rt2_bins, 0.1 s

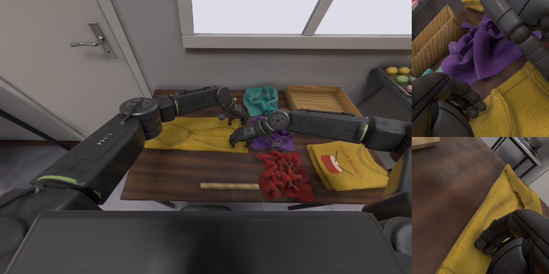R 411 -150 777, 0 3 -100, 4 100 3, 42, tips 12 12 104, 18 66 105, 4 67 105, -10 67 102, -23 69 92. L 533 -151 776, 1 -3 -100, -3 100 -3, 46, tips 12 -9 104, 18 -67 105, 4 -67 105, -11 -67 102, -23 -68 92. Base. Head 0 58. Camera 122 -1 1312, 53 0 -85, 0 -100 0

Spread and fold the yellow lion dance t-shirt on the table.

0 129 129 128 128 128 128 148 128 128 128 128 127 128 128 127 128 128 127 128 128 127 128 127 129 128 128 128 128 139 128 127 128 128 129 128 128 129 128 128 129 128 128 130 128 128 128 128 128 128
